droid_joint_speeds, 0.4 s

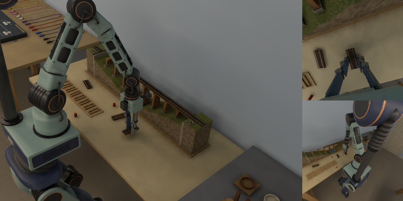R joints -12 26 -30 132 29 27 -39, 370 -95 46, 1 0 -100, -4 -100 0, 30. Torso joints 337. Base. Camera -370 -1013 1112, 54 58 -61, 76 -65 6

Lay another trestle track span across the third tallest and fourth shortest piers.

[-0.83, -0.26, -0.45, -0.19, -0.33, 0.48, 1.37, 1.00, 0.000, 0.000, 0.000, 0.000]
